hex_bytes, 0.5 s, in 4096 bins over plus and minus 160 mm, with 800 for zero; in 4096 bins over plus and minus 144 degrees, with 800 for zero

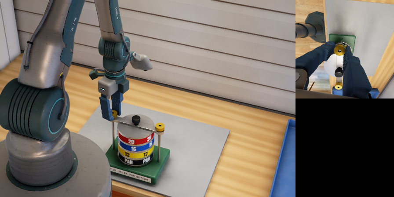R -86 999 1270, -1 100 0, 56 0 83, 28. Base. Camera 1203, 1 60 80, 100 -2 0

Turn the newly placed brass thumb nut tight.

7787B5804802802AF6C05800800800
